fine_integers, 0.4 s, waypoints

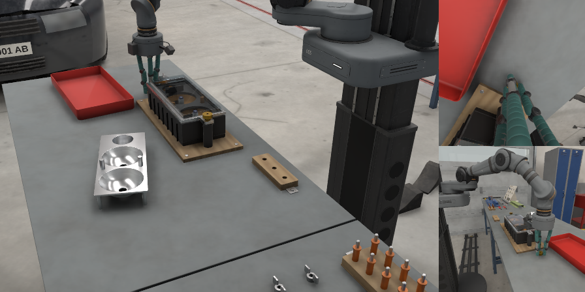R 493 -465 20, 1 0 -100, -22 -98 0, 25. Base. Camera 946 1074 667, -37 -80 -48, -91 42 0
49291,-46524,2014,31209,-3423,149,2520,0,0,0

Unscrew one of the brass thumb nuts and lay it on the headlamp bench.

49293,-46525,1914,31206,-3404,137,4018,1,-5,-1
